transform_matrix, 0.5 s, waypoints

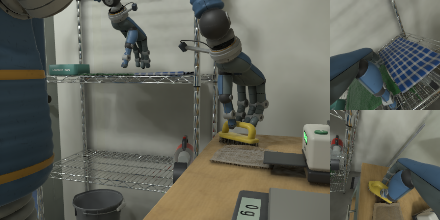R 505 -585 982, 0 0 -100, 93 -37 0, 18, tips 27 54 197, 37 100 199, 7 97 199, -22 94 194. L 802 -26 1168, 0 0 -100, -100 0 0, 154, tips 26 17 196, 37 -167 199, 7 -168 200, -22 -169 194. Camera -446 -829 1145, 88 46 -13, 46 -89 -1
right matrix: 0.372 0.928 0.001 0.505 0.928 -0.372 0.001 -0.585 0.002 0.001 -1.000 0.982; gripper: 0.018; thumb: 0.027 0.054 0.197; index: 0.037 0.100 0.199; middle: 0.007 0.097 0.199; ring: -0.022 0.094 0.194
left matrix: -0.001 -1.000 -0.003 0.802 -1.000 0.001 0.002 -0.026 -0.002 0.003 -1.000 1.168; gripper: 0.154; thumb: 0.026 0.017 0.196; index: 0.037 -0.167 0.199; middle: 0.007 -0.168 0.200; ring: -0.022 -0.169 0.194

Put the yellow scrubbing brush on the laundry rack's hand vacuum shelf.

right matrix: 0.331 0.943 -0.007 0.508 0.943 -0.331 0.000 -0.569 -0.003 -0.007 -1.000 1.008; gripper: 0.004; thumb: 0.029 0.073 0.191; index: 0.037 0.088 0.196; middle: 0.007 0.089 0.196; ring: -0.022 0.095 0.194
left matrix: -0.001 -1.000 -0.003 0.802 -1.000 0.001 0.002 -0.026 -0.002 0.003 -1.000 1.167
